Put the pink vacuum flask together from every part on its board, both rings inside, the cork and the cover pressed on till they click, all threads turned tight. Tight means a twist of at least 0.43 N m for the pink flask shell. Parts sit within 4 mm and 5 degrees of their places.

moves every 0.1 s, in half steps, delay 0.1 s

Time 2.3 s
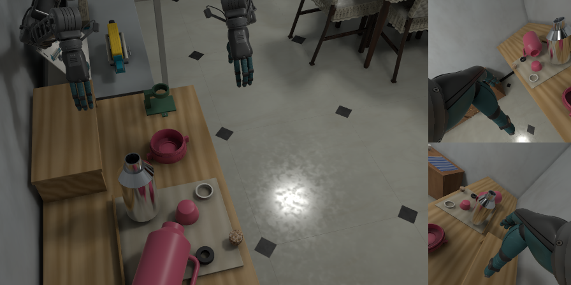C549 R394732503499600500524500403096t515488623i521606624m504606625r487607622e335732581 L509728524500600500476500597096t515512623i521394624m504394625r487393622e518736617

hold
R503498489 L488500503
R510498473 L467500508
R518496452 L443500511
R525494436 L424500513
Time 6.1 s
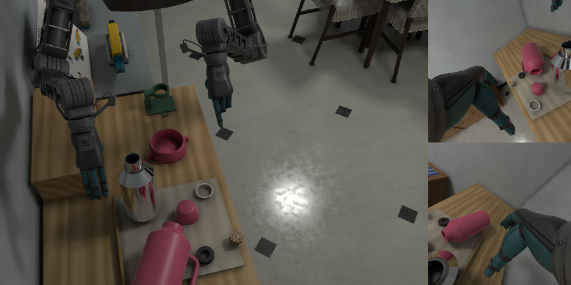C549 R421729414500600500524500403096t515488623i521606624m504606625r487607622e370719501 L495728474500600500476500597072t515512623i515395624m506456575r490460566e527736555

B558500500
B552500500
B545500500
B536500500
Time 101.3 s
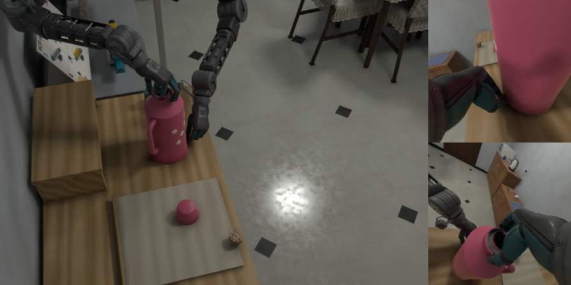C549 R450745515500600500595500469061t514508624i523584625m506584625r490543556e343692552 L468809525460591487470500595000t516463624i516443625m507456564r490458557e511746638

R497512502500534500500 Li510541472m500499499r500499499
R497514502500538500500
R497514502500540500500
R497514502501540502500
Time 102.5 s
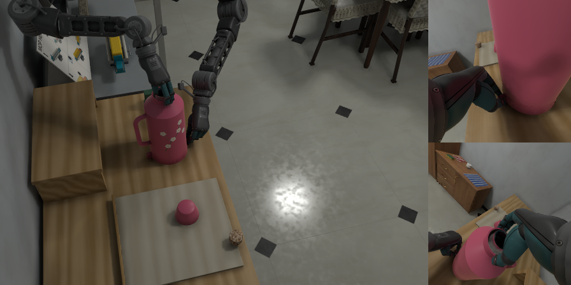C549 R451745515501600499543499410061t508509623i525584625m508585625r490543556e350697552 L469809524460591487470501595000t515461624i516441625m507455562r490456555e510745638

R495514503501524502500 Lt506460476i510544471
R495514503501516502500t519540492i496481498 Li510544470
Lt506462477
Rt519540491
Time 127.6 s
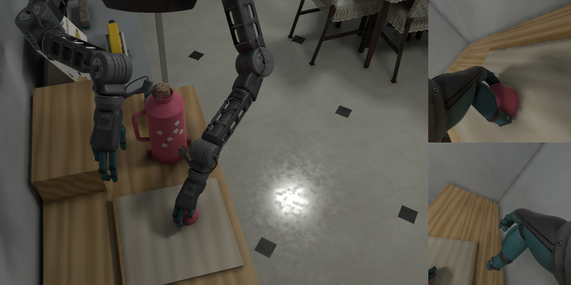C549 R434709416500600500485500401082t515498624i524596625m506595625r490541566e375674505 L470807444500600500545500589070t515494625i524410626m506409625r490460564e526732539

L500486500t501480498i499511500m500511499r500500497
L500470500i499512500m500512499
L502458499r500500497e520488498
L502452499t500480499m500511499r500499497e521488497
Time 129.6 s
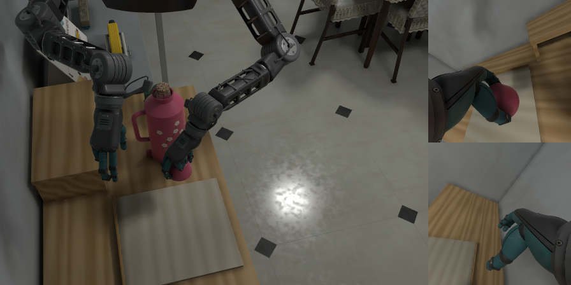C549 R434709416500600500485500401082t515498624i524596625m506595625r490541566e375674505 L464768466501600499578500562068t515494624i524411625m506410625r490457556e548721543

L480414563503540501500t502479499
L482416564502538499500
L482416564502538499500
L482416564502540499500
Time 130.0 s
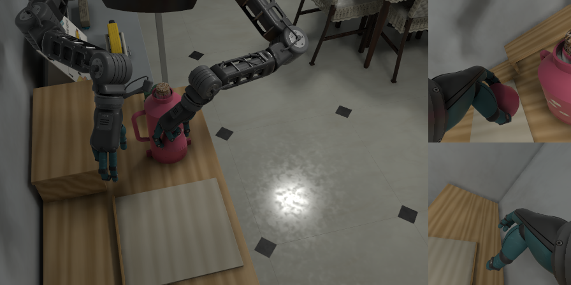C549 R434709416500600500485500401082t515498624i524596625m506595625r490541566e375674505 L461750480501600500593499537068t516494625i524411625m506410625r490457556e553715542

L481414562503540501500
L481416565503538501500
L482422567502538499500
L479436571500538500500
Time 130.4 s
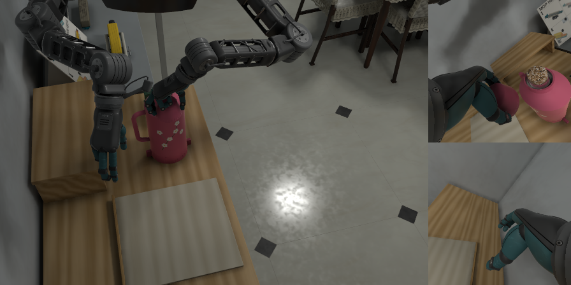C549 R434709416500600500485500401082t515498624i524596625m506595625r490541566e375674505 L457734492501600500599499513068t516494625i524411625m506410625r490457556e554711539

L477452574501538502500
L478470576503536501500
L479486571502530499500
L485496556502522499500
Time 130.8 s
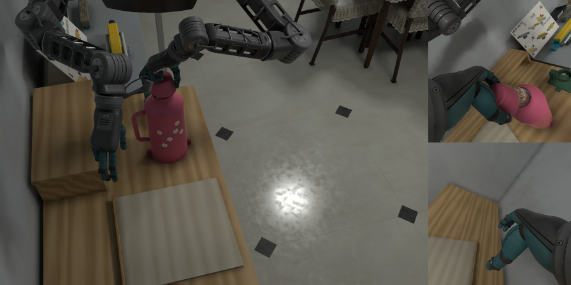C549 R434709416500600500485500401082t515498624i524596625m506595625r490541566e375674505 L453725508501600499599499485068t516494625i524411625m506410625r490457556e552709536

L489500539502516499500
L494502522
hold
hold
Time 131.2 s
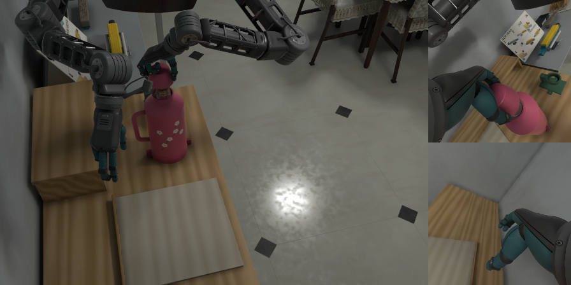C549 R434709416500600500485500401082t515498624i524596625m506595625r490541566e375674505 L451725515501600500597499476068t516494625i524411625m506410625r490457556e551710535

hold
L499516498501500502500
L499532498500500504500
L500536500
L500534500
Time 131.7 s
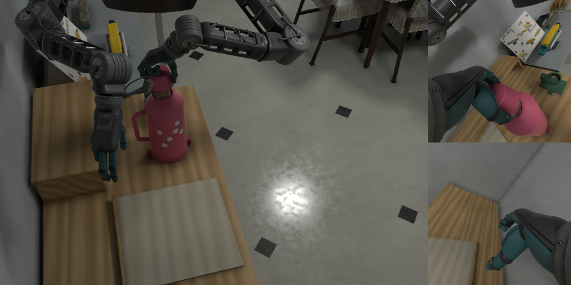C549 R434709416500600500485500401082t515498624i524596625m506595625r490541566e375674505 L451729515499600500597501476068t516494625i524411625m506410625r490457556e552712538

L500532500
L500532500
L500532500
L500528500
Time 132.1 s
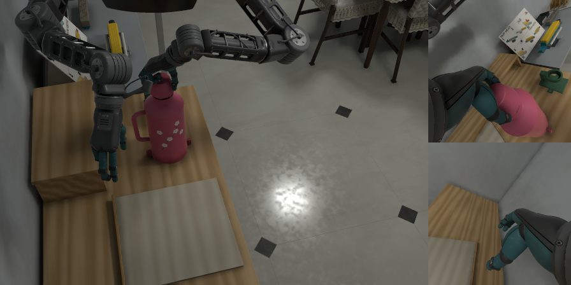C549 R434709416500600500485500401082t515498624i524596625m506595625r490541566e375674505 L451737515499600500597501476068t516494625i524411625m506410625r490457556e552714540

L500516500
hold
L500502500
hold
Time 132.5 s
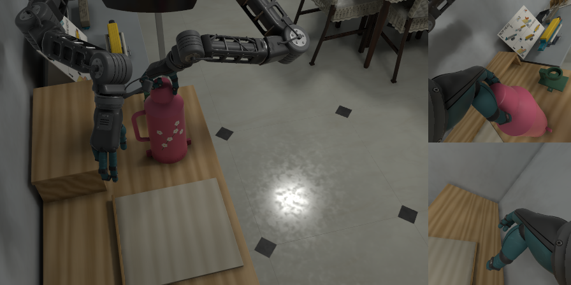C549 R434709416500600500485500401082t515498624i524596625m506595625r490541566e375674505 L451740515499600500597501476068t516494625i524411625m506410625r490457556e553715541

Lt501475497i499513500m500512499
L500506500t502463493i498518499m500518497
L500512500t502462493i498519499m500519497
L500516500t502461492i498521499m500520497
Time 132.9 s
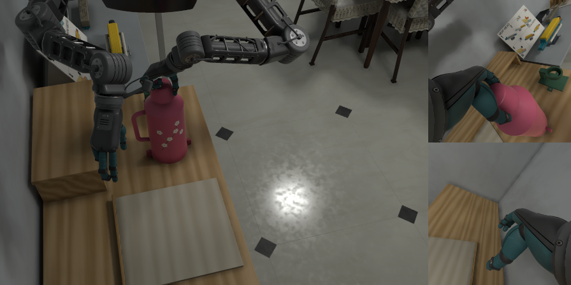C549 R434708416500600500485500401082t515498624i524596625m506595625r490541566e375674505 L451740515499600500597501476067t516493624i524411625m506411625r490457556e553715542

L498520501
L498528501
L500532500
L501530502
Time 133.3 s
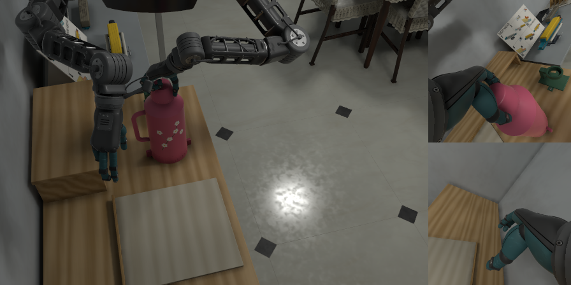C549 R435708416500600500485500401082t515498624i524596625m506595625r490541566e375674505 L451741515499600500597501476068t517495624i524412626m506412625r490457556e553715542

L501530502
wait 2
L501520502
L501510502
L501500502
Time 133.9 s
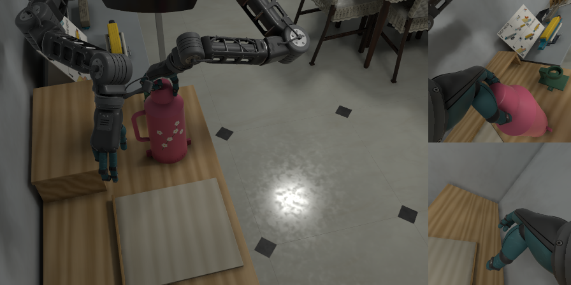C549 R434709416500600500484500401082t515498624i524596625m506595625r490541566e375674505 L451741515499600500597501476067t516494624i524412626m506412625r490457556e553715542

L500494500
L500494500
L500494500
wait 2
L500498500
L500502500t501469496i499514499m500514498
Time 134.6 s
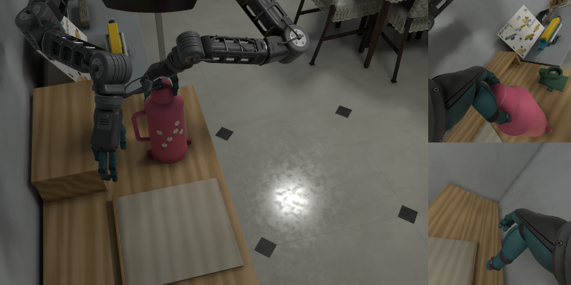C549 R434708416500600500485500401082t515498624i524596625m506595625r490541566e375674505 L451741515499600500597501476067t516494624i523412626m506412625r490457556e553715542

Lt500489500i500505500m500505500
L500502500t500501500i500499500m500499500
Lt500503500i500497500m500497500
Lt500504500i500495500m500495500
Lt500517499i500484499m500484500r500502504
Lt499514499i500487499m500487500r500503506
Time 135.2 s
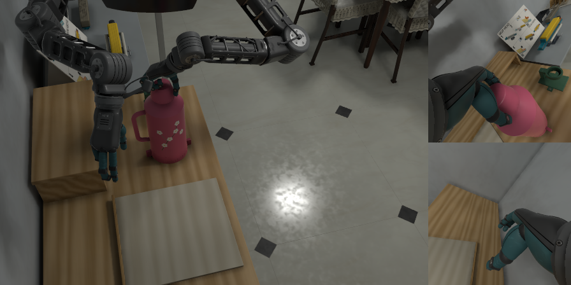C549 R434709416500600500485500401082t515498624i524596625m506595625r490541566e375674505 L451741515499600500597501476076t516499624i524407626m506407626r490457556e553715542

Lt499508500i500494500m500494500r500502508
Lt499499501i500503501
Lt500497501m500502500r500500504
Li500501500
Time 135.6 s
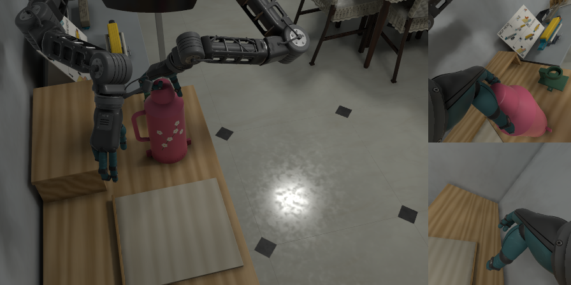C549 R434709416500600500485500401082t515498624i524596625m506595625r490541566e375674505 L451741515499600500597501476096t515510624i524398626m506398626r490460564e553715542

Lt500499500
Lr500500501
L500498500i500497499
L500484500r500500501
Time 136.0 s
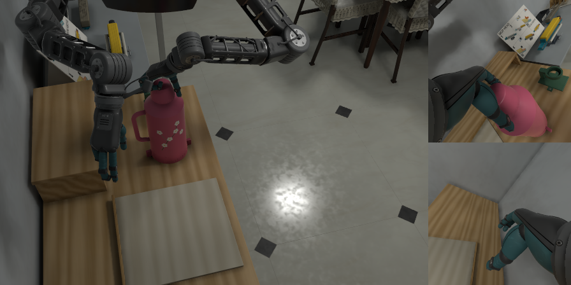C549 R434709416500600500485500401082t515498624i524596625m506595625r490541566e375674505 L451741515499600500597501476092t515508624i523403627m506398626r490460565e553715542

L500466500
L500446500
L504434500
L527440507
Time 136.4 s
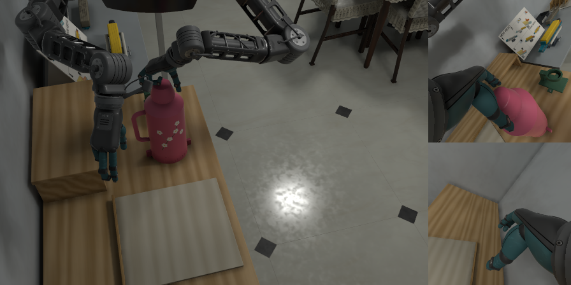C549 R434709416500600500485500401082t515498624i524596625m506595625r490541566e375674505 L451732515499600500597501476093t515508624i523402627m506398626r490460566e552712538

L553452515
L572466520
L581476522e572448562
L576482522
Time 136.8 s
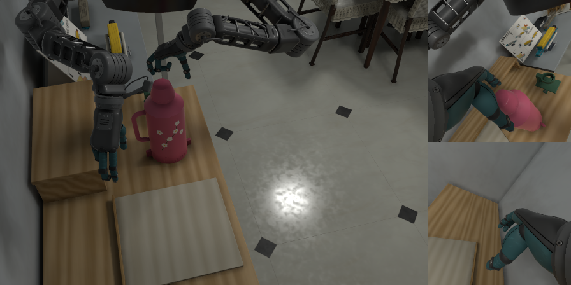C549 R434709416500600500485500401082t515498624i524596625m506595625r490541566e375674505 L463722518499600500597501476093t515508624i523402627m506398626r490460566e564703547

L567486518
L549490512
L533494508
L516496504
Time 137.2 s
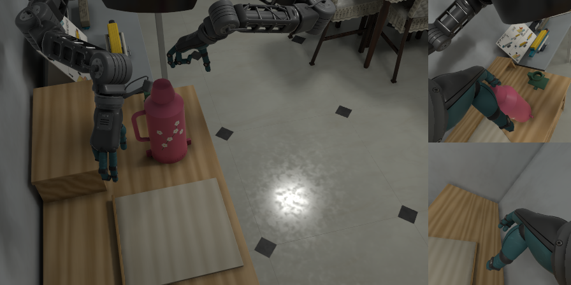C549 R434709416500600500485500401082t515498624i524596625m506595625r490541566e375674505 L475720522499600500597501476093t515508624i523402627m506398626r490460566e572695556

hold
hold
hold
hold
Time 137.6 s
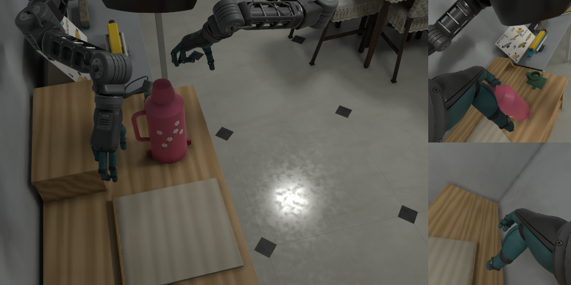C549 R434709416500600500485500401082t515498624i524596625m506595625r490541566e375674505 L477719522499600500597501476093t515508624i523402627m506398626r490460566e574693558

hold
L500500500500502500500
hold
hold
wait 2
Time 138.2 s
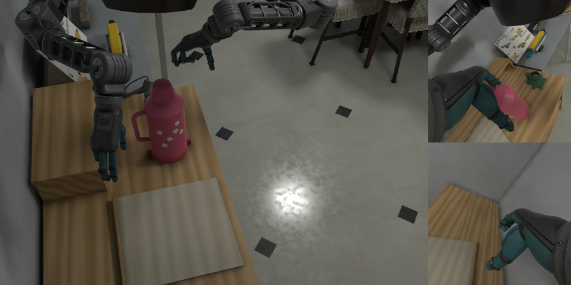C549 R434709416500600500485500401082t515498624i524596625m506595625r490541566e375674505 L477719522499600500597501475093t515508624i523402627m506398626r490460566e574693558

hold
hold
hold
hold
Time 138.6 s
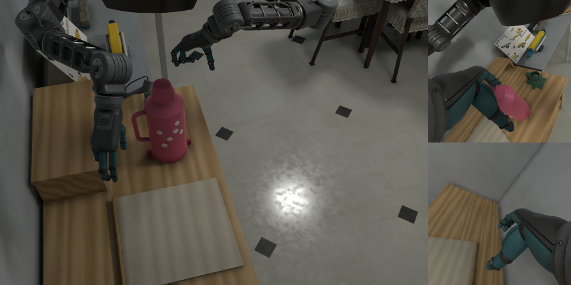C549 R434709416500600500485500401082t515498624i524596625m506595625r490541566e375674505 L477719522499600500597501476093t515508624i523402627m506398626r490460566e574693558

hold
hold
hold
hold
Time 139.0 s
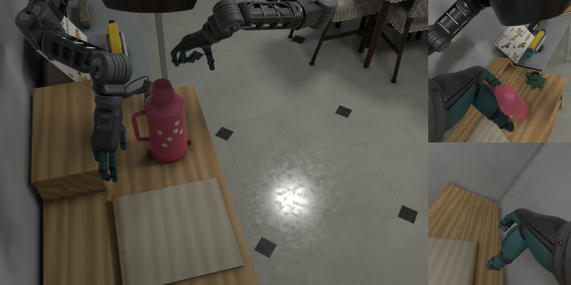C549 R434709416500600500485500401082t515498624i524596625m506595625r490541566e375674505 L477719522499600500597501476093t515508624i523402627m506398626r490460566e574693558

done
